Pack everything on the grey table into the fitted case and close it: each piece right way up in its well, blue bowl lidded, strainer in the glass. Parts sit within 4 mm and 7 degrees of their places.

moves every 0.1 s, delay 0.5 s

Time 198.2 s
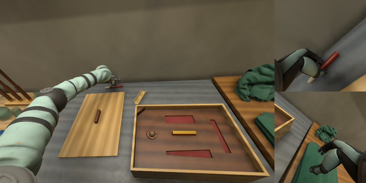C543 R622591289500600500537500593050t513508605i518570606m503570606e629561195 L447631406500600500508500400011t513473604i517449605m503448605e419569316 E523531

L525477477500510500500e488486498
L535478469500514500500e488485497
L540479464500516500500
L542480463499517500500
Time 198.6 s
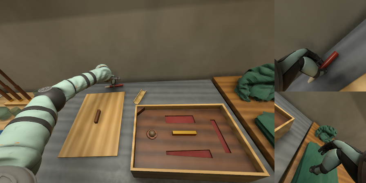C543 R622591289500600500537500593050t513508605i518570606m503570606e629561195 L449626404500600500505500400011t513472604i518449605m503448605e417566316 E523531

L543481463499517499500
L544480462499518499500
L544480462499518500500
L543481462499517500500
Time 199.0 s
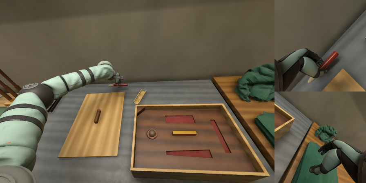C543 R622591289500600500537500593050t513508605i518570606m503570606e629561195 L463618393499600501487501401011t513472604i518449605m503448605e410560314 E523531

L543480462499517499500
L544480461499518499500
L544480462499518500500e519494509
L544482462499518500500e523494510
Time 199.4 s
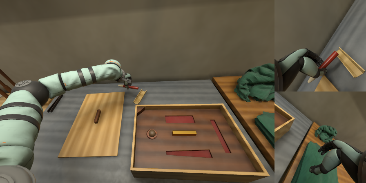C543 R622591289500600500537500593050t513508605i518570606m503570606e629561195 L482610377499600501461501408011t513472604i518449605m503448605e410557314 E523531

L544485461499518500500
L544489461499518499500
L544494461500518499500
L544498461500518500500
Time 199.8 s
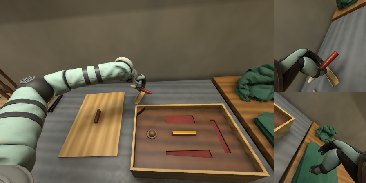C543 R622591289500600500537500593050t513508605i518570606m503570606e629561195 L501601360500600501439501421011t513472604i518449605m503448605e416555317 E523531

L544498461499518500500
L544498461499518499500
L544499461500518499500
L544499460500518499500
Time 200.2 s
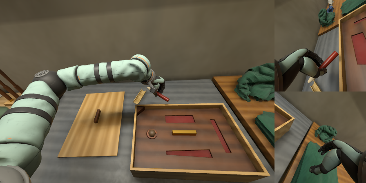C543 R622591288500600500537500593050t513508605i518570606m503570606e629561195 L521597343500600501419500441011t513472604i518449605m503448605e428555321 E523531

L543500461500517499500
L543503462500517499500
L542507462500517499500
L536510467500515499500
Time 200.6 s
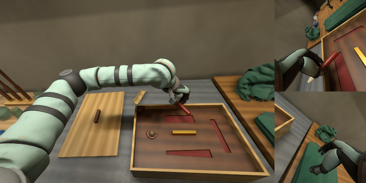C543 R622591288500600500537500593050t513508605i518570606m503570606e628561195 L541597326499600500406500466011t513472604i518449605m503448605e445557323 E523531

L529513474500512499500
L517516484500508499500
L507517492
L502510497500501499500
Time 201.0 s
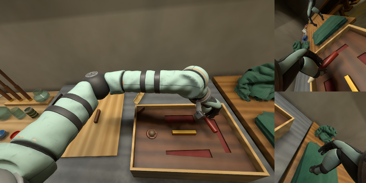C543 R622591288500600500537500593050t513508605i518570606m503570606e628561195 L561599309499600500400499492011t513472604i518449605m503448605e465560320 E523531

hold
hold
hold
hold
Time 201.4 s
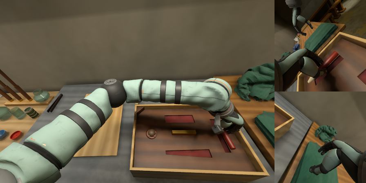C543 R622591288500600500537500593050t513508605i518570606m503570606e628561195 L570607301499600500400499505011t513472604i518449605m503448605e475565315 E523531

L498498500
L497498500
L497498500
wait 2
L497501501
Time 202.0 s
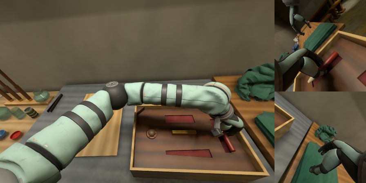C543 R622591288500600500537500593050t513508605i518570606m503570606e628561195 L570608301500600500400500505011t513472604i518449605m503448605e475566315 E523531

L496504502500501500500
L497504501
L498504500
L499502499
hold
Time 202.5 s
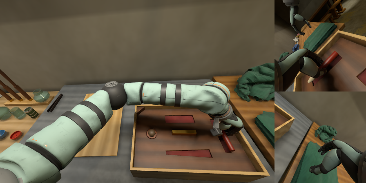C543 R622591288500600500537500593050t513508605i518570606m503570606e628561195 L570608301500600500400500505011t513472604i518449605m503448605e474566316 E523531

hold
hold
Lt500494498i500504499m500502499
Lt500501500i500501500m500501500
